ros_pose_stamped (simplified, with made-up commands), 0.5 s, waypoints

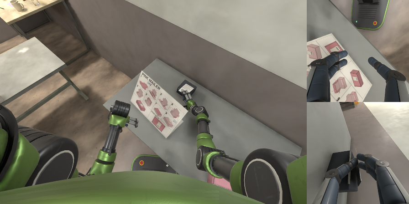R 648 -177 100, 91 42 -4, 7 -5 100, 0, tips 0 -6 145, 12 6 147, -12 8 146. L 337 171 169, 1 -34 -94, -3 94 -34, 49, tips 0 33 145, 12 -33 147, -12 -33 147. Base. Camera 96 5 971, 46 4 -89, 9 -100 0
right_pose: {position: {x: 0.6476, y: -0.1769, z: 0.1004}, orientation: {x: 0.411, y: 0.593, z: 0.598, w: 0.349}}
right_gripper: {position: 0.0000}
right_thumb: {thumb_x: 0.0000, thumb_y: -0.0062, thumb_z: 0.1450}
right_index: {index_x: 0.0115, index_y: 0.0056, index_z: 0.1467}
right_middle: {middle_x: -0.0115, middle_y: 0.0075, middle_z: 0.1458}
left_pose: {position: {x: 0.3375, y: 0.1713, z: 0.1687}, orientation: {x: -0.016, y: 0.984, z: -0.175, w: 0.002}}
left_gripper: {position: 0.0490}
left_thumb: {thumb_x: 0.0000, thumb_y: 0.0334, thumb_z: 0.1450}
left_index: {index_x: 0.0115, index_y: -0.0326, index_z: 0.1467}
left_middle: {middle_x: -0.0115, middle_y: -0.0328, middle_z: 0.1465}
base: {forward: 0.0000, left: 0.0000, turn_left: 0.000}

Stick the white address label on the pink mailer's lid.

right_pose: {position: {x: 0.6304, y: -0.1842, z: 0.1909}, orientation: {x: 0.411, y: 0.595, z: 0.598, w: 0.346}}
right_thumb: {thumb_x: 0.0000, thumb_y: 0.0043, thumb_z: 0.1401}
right_index: {index_x: 0.0115, index_y: -0.0034, index_z: 0.1421}
right_middle: {middle_x: -0.0115, middle_y: 0.0007, middle_z: 0.1428}
left_pose: {position: {x: 0.3376, y: 0.1714, z: 0.1687}, orientation: {x: -0.016, y: 0.984, z: -0.175, w: 0.005}}
left_gripper: {position: 0.0493}
left_thumb: {thumb_x: 0.0000, thumb_y: 0.0335, thumb_z: 0.1452}
left_index: {index_x: 0.0115, index_y: -0.0327, index_z: 0.1468}
left_middle: {middle_x: -0.0115, middle_y: -0.0329, middle_z: 0.1466}
base: {forward: -0.0001, left: -0.0002, turn_left: 0.000}
